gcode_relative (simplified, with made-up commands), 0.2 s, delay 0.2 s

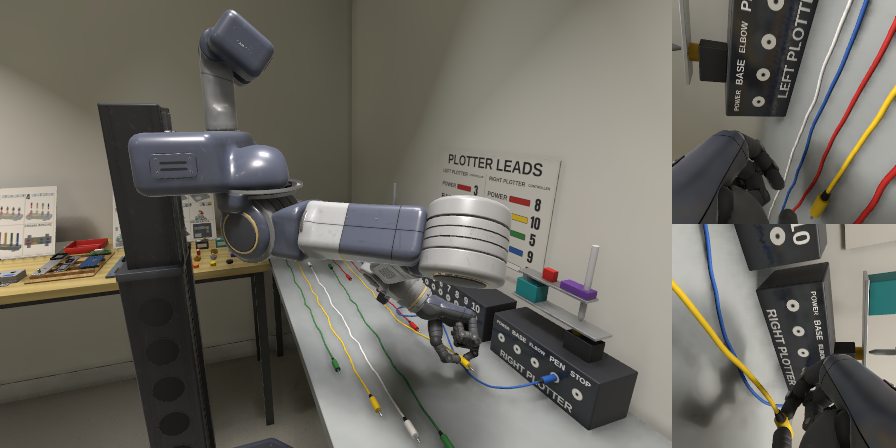R 430 -288 59, 2 -65 -76, 100 0 3, 1, tips 18 35 106, 19 57 108, 7 45 62, -10 43 56, -22 42 51. L 428 455 42, 2 66 -75, -100 0 -3, 10, tips 18 -29 106, 18 -64 108, 7 -44 74, -10 -40 66, -21 -39 60. Base. Camera 39 -736 486, 29 92 -27, 95 -30 -1

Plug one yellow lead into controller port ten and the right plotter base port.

T1 G91 G1 X-0.3 Y-0.1 Z-0.4 A0.0 B0.0 C0.0 S0.0
T2 G91 G1 X-2.6 Y6.1 Z-18.1 A-0.2 B-0.3 C0.0 S10.0
